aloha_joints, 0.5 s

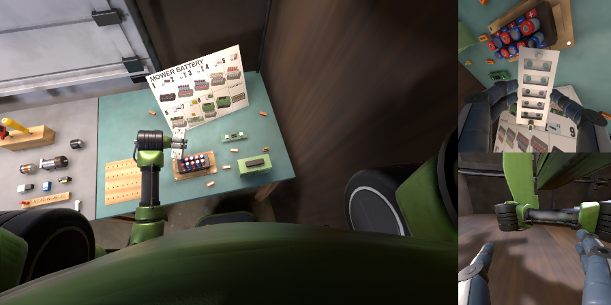R joints 0 -60 99 2 109 0, -1 -227 1275, -13 -2 99, -99 3 -13, 126, tips 0 -75 146, 12 74 147, -12 74 147. L joints -4 -12 112 -16 -74 -96, 474 167 993, 29 -43 -86, 38 87 -31, 46, tips 0 31 145, 12 -31 147, -12 -32 147. Torso joints 814. Base. Head -7 68. Camera 86 -7 1794, 37 -4 -93, -12 -99 0
[-0.064, -0.206, 1.959, -0.274, -1.283, -1.676, 0.37, 0.000, 0.031, 0.145, 0.012, -0.031, 0.147, -0.012, -0.032, 0.147, 0.000, -1.046, 1.720, 0.032, 1.901, 0.004, 1.00, 0.000, -0.075, 0.146, 0.012, 0.074, 0.147, -0.012, 0.074, 0.147, 0.814, 0.000, 0.000, 0.000, -0.120, 1.191]

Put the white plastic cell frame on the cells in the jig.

[-0.241, -0.189, 1.970, -0.320, -1.205, -2.257, 0.25, 0.000, 0.010, 0.139, 0.012, -0.014, 0.142, -0.012, -0.014, 0.142, 0.001, -1.046, 1.720, 0.032, 1.901, 0.004, 1.00, 0.000, -0.075, 0.146, 0.012, 0.074, 0.147, -0.012, 0.074, 0.147, 0.814, 0.000, 0.000, 0.000, -0.121, 1.189]
